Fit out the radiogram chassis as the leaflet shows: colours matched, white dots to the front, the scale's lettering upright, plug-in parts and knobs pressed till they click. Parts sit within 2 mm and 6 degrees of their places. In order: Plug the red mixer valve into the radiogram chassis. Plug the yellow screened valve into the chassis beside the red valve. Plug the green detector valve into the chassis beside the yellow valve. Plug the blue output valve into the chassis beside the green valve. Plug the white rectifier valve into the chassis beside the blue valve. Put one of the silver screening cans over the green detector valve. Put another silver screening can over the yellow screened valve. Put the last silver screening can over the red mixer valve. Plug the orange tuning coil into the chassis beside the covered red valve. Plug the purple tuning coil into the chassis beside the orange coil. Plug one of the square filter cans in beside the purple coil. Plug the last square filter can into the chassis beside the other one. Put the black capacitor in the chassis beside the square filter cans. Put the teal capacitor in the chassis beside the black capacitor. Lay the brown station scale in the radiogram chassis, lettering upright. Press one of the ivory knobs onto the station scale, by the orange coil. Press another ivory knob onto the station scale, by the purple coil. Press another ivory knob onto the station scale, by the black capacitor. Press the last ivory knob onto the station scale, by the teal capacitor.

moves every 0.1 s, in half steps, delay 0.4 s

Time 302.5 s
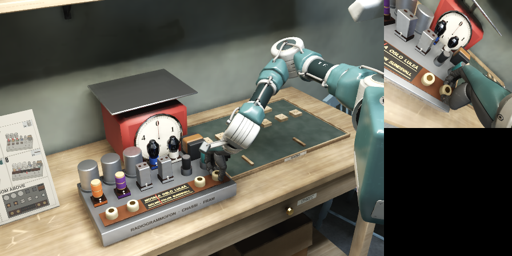C529 R515672495502600502453499588022t516527624i523563625m507565625r490543556l478542551e572598535

Rt500499500i500501500m500501500
Rt500499500i500502500m500502500
Rt500499500i500502500m500502500
Rt500499500i500503500m500502500
Rt500495499i500506500m500505500r500499501l500499501
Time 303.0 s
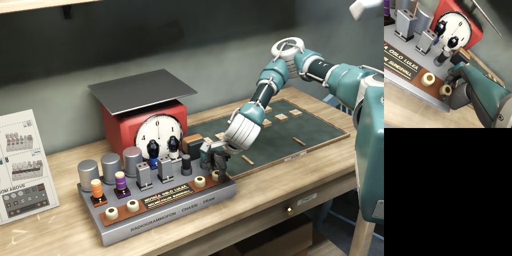C529 R515672495502600503453498588023t515526624i523563625m506565625r490543556l478542551e572599535

Rt500491499i500510500m500509500r500500503l500500503
Rt500494500i500508500r500499504l500499504
Rt500498500r500497504l501497504
R502494497r500498505l501498504
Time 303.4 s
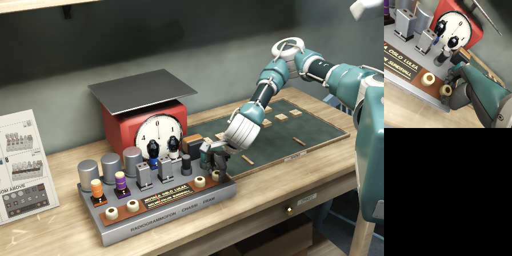C529 R515672495502600502453499588028t515523625i524566625m506567625r490543556l478542551e572599535

R502474497t500501500r500500504l501499504
R500450496r500501503
R496428484r500500502
R491420469l500500501e483462490
